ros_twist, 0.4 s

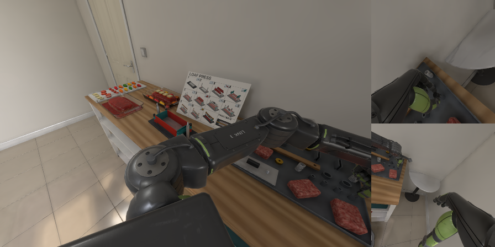R 281 -287 365, 0 0 -100, 100 0 0, 96, tips 15 -12 123, 21 106 124, 4 106 125, -13 107 122, -28 104 102. L 677 67 63, 0 1 -100, -97 -25 0, 5, tips 15 -31 124, 16 -59 126, 7 -44 74, -10 -40 66, -22 -39 59. Base. Head 71 37. Camera 51 80 497, 26 75 -60, 94 -33 0

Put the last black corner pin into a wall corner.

right_twist: {linear: {x: 0.000, y: 0.000, z: 0.000}, angular: {x: 0.00, y: 0.00, z: 0.00}}
right_gripper: {position: 0.096}
right_thumb: {thumb_x: 0.000, thumb_y: 0.000, thumb_z: 0.000}
right_index: {index_x: 0.000, index_y: 0.000, index_z: 0.000}
right_middle: {middle_x: 0.000, middle_y: 0.000, middle_z: 0.000}
right_ring: {ring_x: 0.000, ring_y: 0.000, ring_z: 0.000}
right_little: {little_x: 0.000, little_y: 0.000, little_z: 0.000}
left_twist: {linear: {x: -0.001, y: 0.001, z: 0.000}, angular: {x: 0.00, y: 0.00, z: 0.00}}
left_gripper: {position: 0.000}
left_thumb: {thumb_x: 0.005, thumb_y: -0.035, thumb_z: -0.012}
left_index: {index_x: 0.007, index_y: 0.038, index_z: -0.016}
left_middle: {middle_x: 0.000, middle_y: 0.000, middle_z: -0.008}
left_ring: {ring_x: 0.000, ring_y: 0.000, ring_z: -0.007}
left_little: {little_x: 0.001, little_y: -0.001, little_z: -0.004}
cmd_vel: {linear: {x: 0.000, y: 0.000}, angular: {z: 0.000}}
head: {pan: 0.00, tilt: 0.00}
